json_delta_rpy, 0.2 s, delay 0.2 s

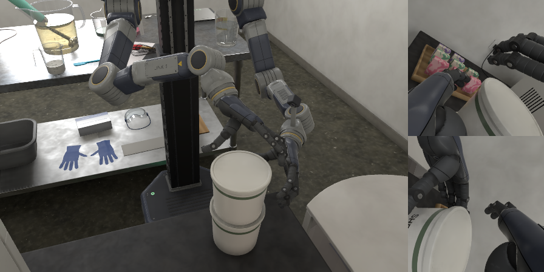R 711 -53 268, 60 -38 -70, 56 83 3, 96, tips 15 -36 106, 21 130 107, 4 131 108, -13 131 104, -30 124 85. L 703 -2 200, 15 -97 -21, -99 -16 0, 96, tips 15 29 114, 21 -122 114, 4 -123 115, -13 -123 111, -28 -117 92. Camera 1203 -289 750, -76 23 -61, 30 96 0

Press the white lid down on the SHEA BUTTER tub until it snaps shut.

{"right": {"position": {"x": -35.1, "y": -8.6, "z": 22.3}}, "left": {"position": {"x": -5.2, "y": 30.4, "z": 9.6}}}
